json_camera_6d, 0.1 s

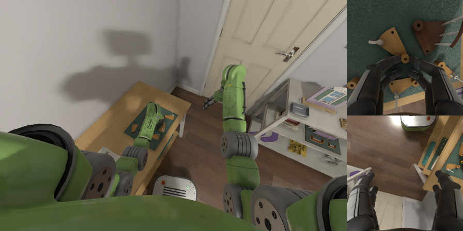R 265 -46 730, 0 53 85, -99 -14 9, 126, tips 18 -74 147, 18 74 147, -18 74 147, -18 -74 147. L -126 58 960, -1 37 93, 70 -66 27, 16, tips 18 16 147, 18 -16 147, -18 -17 147, -18 15 147. Base. Camera 870, 0 -53 -85
{"right": {"position": [0.265, -0.046, 0.730], "rotation": [-0.167, 0.833, -0.527, -0.986, -0.141, 0.089], "gripper": 0.126, "thumb": [0.018, -0.074, 0.147], "index": [0.018, 0.074, 0.147], "middle": [-0.018, 0.074, 0.147], "ring": [-0.018, -0.074, 0.147]}, "left": {"position": [-0.126, 0.058, 0.960], "rotation": [-0.717, -0.651, 0.251, 0.697, -0.662, 0.275], "gripper": 0.016, "thumb": [0.018, 0.016, 0.147], "index": [0.018, -0.016, 0.147], "middle": [-0.018, -0.017, 0.147], "ring": [-0.018, 0.015, 0.147]}, "base": [0.000, 0.000, 0.000]}

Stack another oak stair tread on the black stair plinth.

{"right": {"position": [0.265, -0.047, 0.731], "rotation": [-0.167, 0.833, -0.528, -0.986, -0.141, 0.090], "gripper": 0.126, "thumb": [0.018, -0.074, 0.147], "index": [0.018, 0.074, 0.147], "middle": [-0.018, 0.074, 0.147], "ring": [-0.018, -0.074, 0.147]}, "left": {"position": [-0.126, 0.059, 0.962], "rotation": [-0.717, -0.651, 0.249, 0.696, -0.663, 0.273], "gripper": 0.014, "thumb": [0.019, 0.016, 0.147], "index": [0.018, -0.016, 0.146], "middle": [-0.018, -0.012, 0.146], "ring": [-0.018, 0.010, 0.147]}, "base": [0.000, 0.000, 0.000]}
